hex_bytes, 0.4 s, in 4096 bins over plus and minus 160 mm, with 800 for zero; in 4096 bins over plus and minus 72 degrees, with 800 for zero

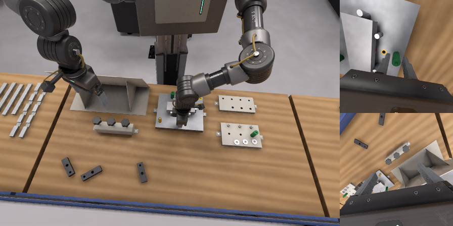R -263 524 353, 0 100 0, -88 0 47, 110. L 78 796 386, 0 100 0, -7 0 -100, 34. Base. Camera 857, 3 88 48, 100 -3 0

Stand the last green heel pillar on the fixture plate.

80080080080080080000083A7FF662800800800A76800800800
